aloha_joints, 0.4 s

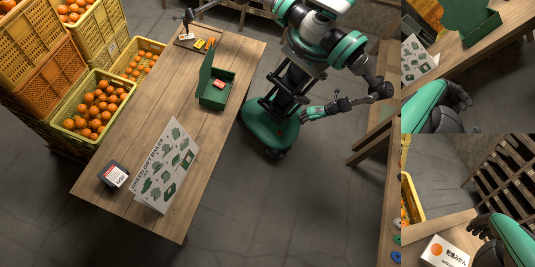R joints 63 78 -75 59 54 -81 105, 364 -738 102, -1 -1 -100, -44 -90 1, 76, tips 15 2 124, 21 92 125, 4 92 125, -13 92 121, -27 94 107. L joints -35 46 40 138 82 -77 -34, 301 301 166, 1 0 -100, -65 76 0, 36, tips 15 -22 124, 21 -72 125, 4 -72 126, -12 -73 122, -28 -75 109. Torso joints 288. Base. Camera 1226 506 1409, -29 -35 -89, -79 62 1
[-0.604, 0.807, 0.703, 2.414, 1.436, -1.350, -0.589, 0.37, 0.015, -0.022, 0.124, 0.021, -0.072, 0.125, 0.004, -0.072, 0.126, -0.012, -0.073, 0.122, -0.028, -0.075, 0.109, 1.096, 1.361, -1.301, 1.038, 0.950, -1.410, 1.835, 0.79, 0.015, 0.002, 0.124, 0.021, 0.092, 0.125, 0.004, 0.092, 0.125, -0.013, 0.092, 0.121, -0.027, 0.094, 0.107, 0.288, 0.000, 0.000, 0.000]

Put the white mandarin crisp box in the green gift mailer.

[-0.605, 0.806, 0.704, 2.414, 1.437, -1.351, -0.590, 0.37, 0.015, -0.021, 0.124, 0.021, -0.072, 0.125, 0.004, -0.072, 0.125, -0.012, -0.072, 0.122, -0.028, -0.074, 0.109, 1.013, 1.257, -1.316, 0.910, 0.957, -1.304, 1.870, 0.78, 0.015, 0.003, 0.124, 0.021, 0.092, 0.125, 0.004, 0.091, 0.125, -0.013, 0.091, 0.121, -0.027, 0.090, 0.108, 0.288, 0.000, 0.000, 0.000]
